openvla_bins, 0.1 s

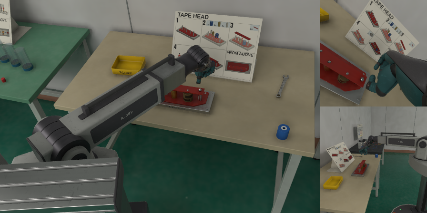R 179 -120 1375, 9 70 70, 35 -68 64, 5, tips 18 31 104, 18 65 105, 6 36 87, -9 31 78, -18 32 70. Base. Camera 1058, -10 -70 -71

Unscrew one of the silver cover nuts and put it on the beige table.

128 128 128 128 128 128 14 128 128 128 128 128 128 128 128 128 128 128 128 128 128 128 128 128 128
